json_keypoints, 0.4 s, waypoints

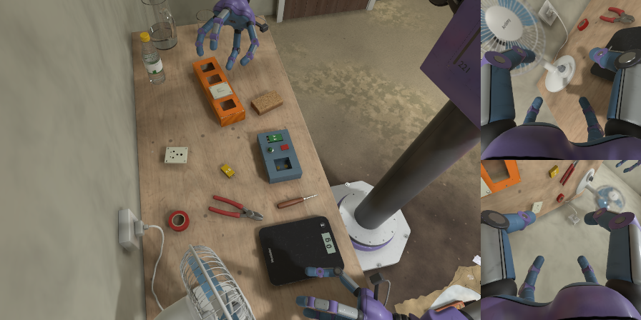R 637 -443 272, 60 65 -46, 39 26 88, 128, tips 0 -76 179, 72 0 179, 0 72 179, -72 0 179. L 709 278 131, 77 -57 -27, -60 -80 -1, 140, tips 0 83 179, 77 0 179, 0 -77 179, -77 0 179. Camera 884 282 947, -20 -46 -86, -92 39 0
{"right": {"points": [564.6, -521.2, 327.3, 608.3, -462.1, 207.1, 665.6, -423.6, 337.5], "thumb": [0.0, -75.5, 178.7], "index": [71.7, 0.0, 178.7], "middle": [0.0, 71.7, 178.7], "ring": [-71.6, 0.0, 178.8]}, "left": {"points": [616.5, 347.3, 162.6, 661.5, 214.1, 130.1, 757.2, 342.5, 131.3], "thumb": [0.0, 82.6, 179.0], "index": [77.1, 0.0, 179.1], "middle": [0.0, -77.1, 179.1], "ring": [-77.1, 0.0, 179.1]}}

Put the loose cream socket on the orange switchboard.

{"right": {"points": [597.3, -495.0, 257.6, 687.3, -420.0, 190.7, 708.3, -439.6, 310.6], "thumb": [0.0, -62.1, 178.3], "index": [53.7, 0.0, 176.8], "middle": [0.0, 53.7, 176.8], "ring": [-53.7, 0.0, 176.8]}, "left": {"points": [616.4, 347.4, 162.7, 662.1, 215.1, 130.3, 756.6, 341.8, 131.6], "thumb": [0.0, 78.4, 179.0], "index": [78.6, 0.0, 179.1], "middle": [0.0, -78.6, 179.1], "ring": [-78.6, 0.0, 179.1]}}
